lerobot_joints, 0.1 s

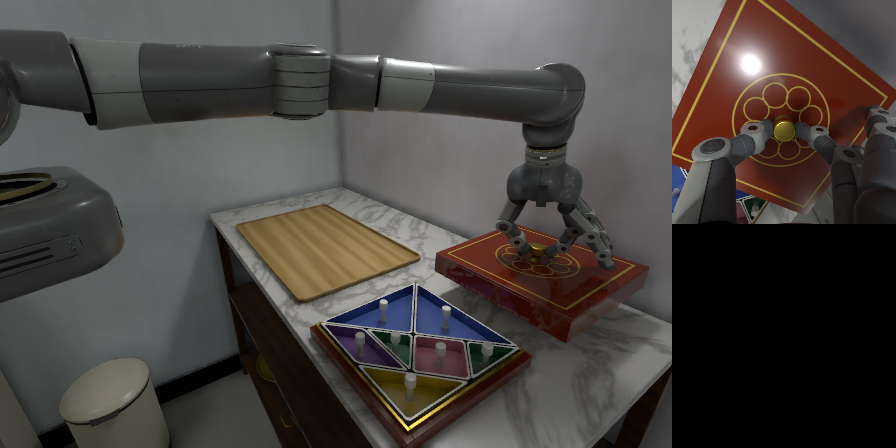R joints 5 90 -80 47 64 89 -4, 770 -362 934, 19 -4 -98, 25 -96 9, 22, tips 0 -24 175, 30 106 171, 0 22 178, -30 104 172. Torso joints 866. Camera 86 -511 1241, 64 67 -38, 70 -71 -5
{"j1.pos": 4.5, "j2.pos": 89.5, "j3.pos": -80.1, "j4.pos": 47.2, "j5.pos": 64.1, "j6.pos": 88.5, "j7.pos": -3.6, "grip.pos": 15, "thumb_x.pos": 0.0, "thumb_y.pos": -24.0, "thumb_z.pos": 175.3, "index_x.pos": 30.3, "index_y.pos": 106.1, "index_z.pos": 171.1, "middle_x.pos": 0.0, "middle_y.pos": 21.6, "middle_z.pos": 177.6, "ring_x.pos": -30.3, "ring_y.pos": 104.2, "ring_z.pos": 171.7, "t1.pos": 865.9}

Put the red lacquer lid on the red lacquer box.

{"j1.pos": 1.1, "j2.pos": 87.5, "j3.pos": -79.3, "j4.pos": 54.6, "j5.pos": 63.2, "j6.pos": 88.9, "j7.pos": -7.6, "grip.pos": 5, "thumb_x.pos": 0.0, "thumb_y.pos": -2.0, "thumb_z.pos": 165.9, "index_x.pos": 30.3, "index_y.pos": 101.1, "index_z.pos": 173.4, "middle_x.pos": 0.0, "middle_y.pos": -12.7, "middle_z.pos": 161.0, "ring_x.pos": -30.3, "ring_y.pos": 96.2, "ring_z.pos": 175.7, "t1.pos": 865.9}
